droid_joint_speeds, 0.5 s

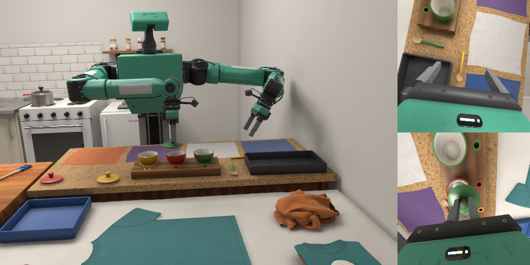R joints 87 8 -88 87 -94 91 -6, 569 70 138, 1 -1 -100, 100 -10 1, 21. L joints 55 79 -57 105 112 -80 105, 492 407 130, -4 -50 -86, -100 10 -1, 110. Torso joints 661. Base. Camera 1919 -21 503, -96 14 -25, 15 99 -3

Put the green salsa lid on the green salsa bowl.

[0.00, -0.46, -0.02, -0.46, -0.01, -0.02, 0.00, 0.85, 0.00, 0.00, 0.00, 0.00, 0.00, 0.00, 0.01, 0.00, 0.000, 0.000, 0.000, 0.000]
